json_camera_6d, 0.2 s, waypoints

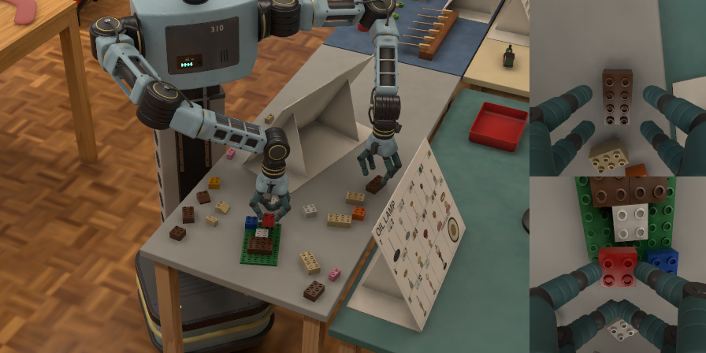R 15 94 2126, -5 79 61, -99 -14 9, 25, tips 19 -20 130, 19 21 131, -19 5 126, -19 -5 126. L 323 -11 2271, -1 79 61, 78 39 -49, 43, tips 19 29 131, 19 -30 131, -19 -30 131, -19 30 131. Base. Camera 1429, 1 -79 -61
{"right": {"position": [0.015, 0.094, 2.126], "rotation": [-0.156, 0.600, -0.785, -0.986, -0.137, 0.091], "gripper": 0.025, "thumb": [0.019, -0.020, 0.130], "index": [0.019, 0.021, 0.131], "middle": [-0.019, 0.005, 0.126], "ring": [-0.019, -0.005, 0.126]}, "left": {"position": [0.323, -0.011, 2.271], "rotation": [0.629, -0.472, 0.618, 0.777, 0.392, -0.492], "gripper": 0.043, "thumb": [0.019, 0.029, 0.131], "index": [0.019, -0.030, 0.131], "middle": [-0.019, -0.030, 0.131], "ring": [-0.019, 0.030, 0.131]}, "base": [0.000, 0.000, 0.000]}

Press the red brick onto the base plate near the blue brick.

{"right": {"position": [0.033, 0.098, 2.144], "rotation": [-0.086, 0.607, -0.790, -0.995, -0.089, 0.040], "gripper": 0.010, "thumb": [0.019, 0.005, 0.119], "index": [0.019, -0.017, 0.110], "middle": [-0.019, -0.014, 0.113], "ring": [-0.019, 0.014, 0.114]}, "left": {"position": [0.323, -0.011, 2.271], "rotation": [0.629, -0.471, 0.618, 0.777, 0.392, -0.492], "gripper": 0.043, "thumb": [0.019, 0.030, 0.131], "index": [0.019, -0.030, 0.131], "middle": [-0.019, -0.030, 0.131], "ring": [-0.019, 0.030, 0.131]}, "base": [0.000, 0.000, 0.000]}
